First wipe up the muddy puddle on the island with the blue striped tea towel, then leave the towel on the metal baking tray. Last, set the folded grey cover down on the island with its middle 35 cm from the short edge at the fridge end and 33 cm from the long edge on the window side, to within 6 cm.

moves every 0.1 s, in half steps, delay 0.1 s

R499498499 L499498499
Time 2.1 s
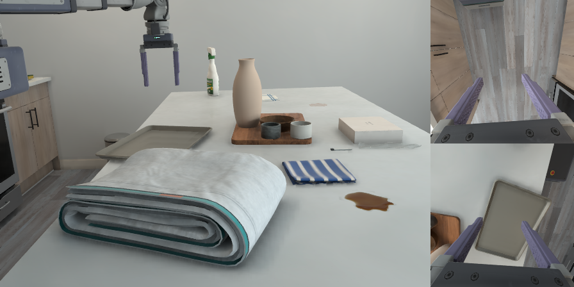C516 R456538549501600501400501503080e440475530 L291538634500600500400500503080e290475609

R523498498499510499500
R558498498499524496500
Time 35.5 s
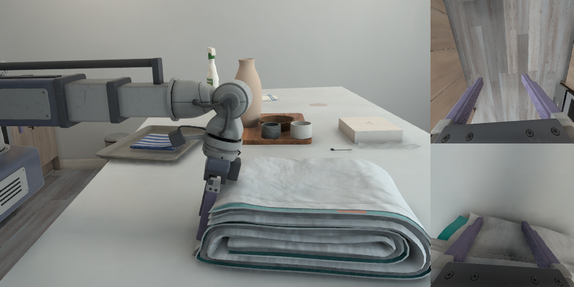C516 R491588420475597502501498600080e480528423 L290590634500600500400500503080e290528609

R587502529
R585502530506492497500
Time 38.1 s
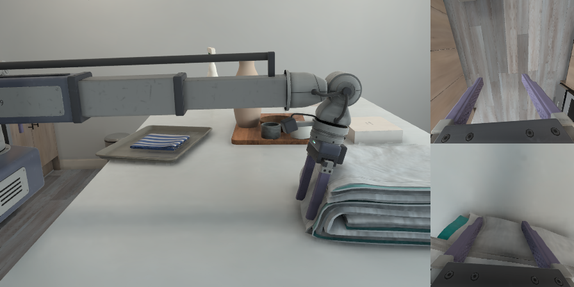C516 R540588436475597500497500600080e531528437 L290590634500600500400500503080e290528609

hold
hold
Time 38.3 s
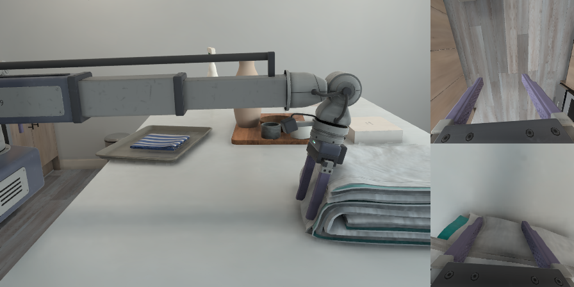C516 R540588436475597500497500600080e531528437 L290590634500600500400500503080e290528609

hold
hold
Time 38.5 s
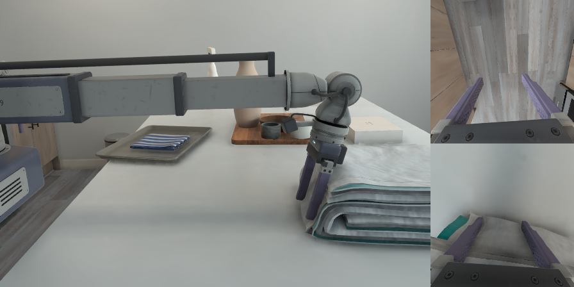C516 R540588436475597500497500600080e531528437 L290590634500600500400500503080e290528609

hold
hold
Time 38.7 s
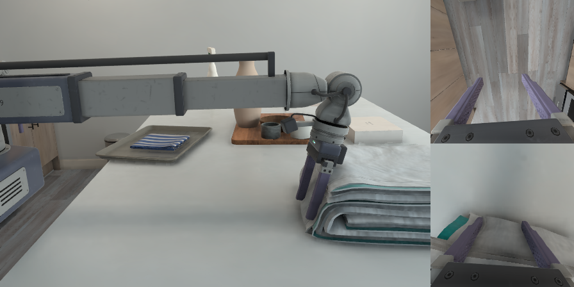C516 R540588436475597500497500600080e531528437 L290590634500600500400500503080e290528609

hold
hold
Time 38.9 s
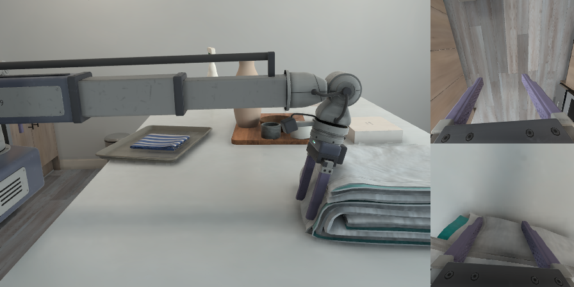C516 R540588436475597500497500600080e531528437 L290590634500600500400500503080e290528609

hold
R479500503507496499500
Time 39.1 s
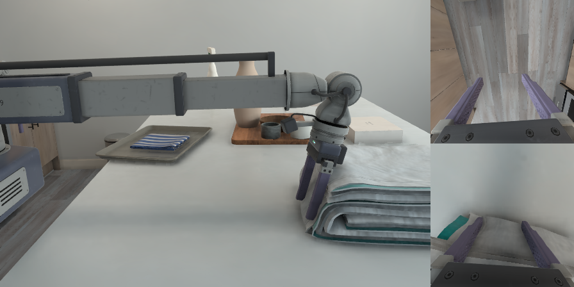C516 R540588436475597500497500600080e531528437 L290590634500600500400500503080e290528609

R450500505511498498500
R420498511519500496500
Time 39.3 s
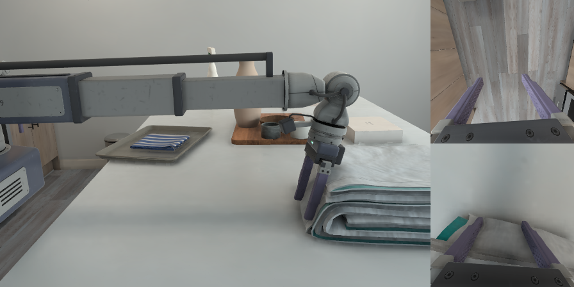C516 R538588436476597501497498600080e530528437 L291590634500600500400500503080e290528609

R407492521524502497500
R408488533530502500500
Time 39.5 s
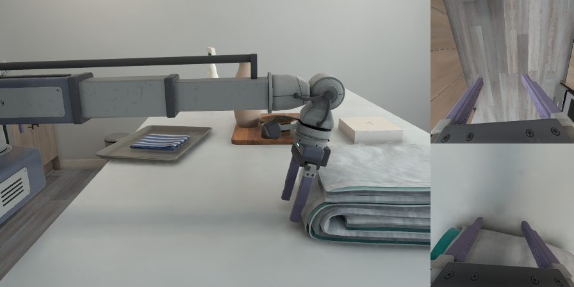C516 R530589438477597507497492600080e522528435 L291590634500600500400500503080e290528609

R418484544531502501500
R426482553534504498500
